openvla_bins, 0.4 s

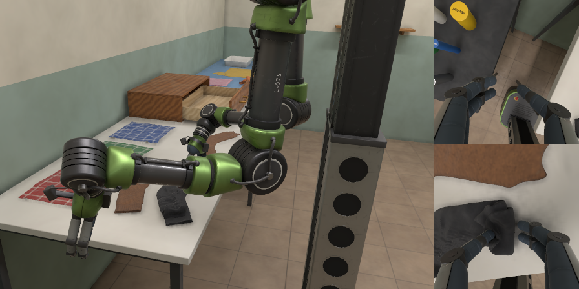R -88 115 1381, -14 97 22, 56 -10 82, 38, tips 0 -29 146, 12 26 147, -12 26 147. L -285 211 778, -24 90 35, -3 -37 93, 34, tips 0 26 145, 12 -25 147, -12 -25 147. Base. Camera 642, 3 -93 -37

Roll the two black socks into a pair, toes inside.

127 128 127 125 127 130 56 128 135 126 128 122 126 128 122 126 128 128 128 128 128 128 69 128 128 128 128 128 128 128 128 128 128 128 128
